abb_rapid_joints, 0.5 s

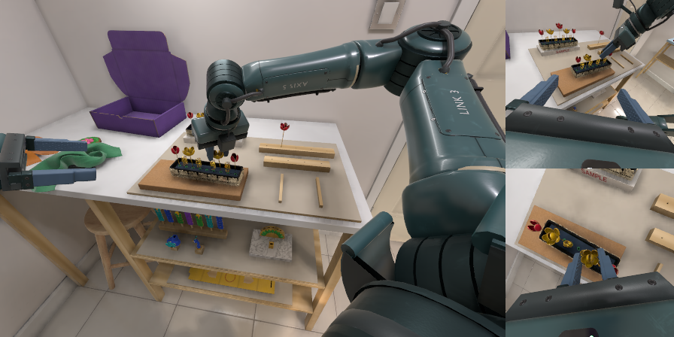R joints 124 50 -117 114 -97 71 70, 504 -228 909, 46 -6 -89, -13 -99 0, 30. L joints 57 20 -25 85 -86 82 -41, 538 28 972, 7 -92 -38, -100 -7 0, 110. Torso joints 243. Base. Head -35 37. Camera 100 -50 1185, 65 -46 -60, -58 -82 0
T_ROB_R: MoveAbsJ [124.0,49.9,-117.2,113.6,-96.5,71.4,70.5], vmax, fine, tool0;
T_ROB_R: g_MoveTo 29.8;
T_ROB_L: MoveAbsJ [57.1,19.6,-25.4,85.3,-85.8,81.6,-41.0], vmax, fine, tool0;
T_ROB_L: g_MoveTo 110.0;
Set_torso [242.7];
Set_base [0.0,0.0,0.0];
Set_head [-35.3,36.9];

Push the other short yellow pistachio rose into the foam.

T_ROB_R: MoveAbsJ [123.7,50.0,-117.1,113.6,-96.6,71.2,70.4], vmax, fine, tool0;
T_ROB_R: g_MoveTo 27.6;
Set_base [0.0,0.2,0.0];
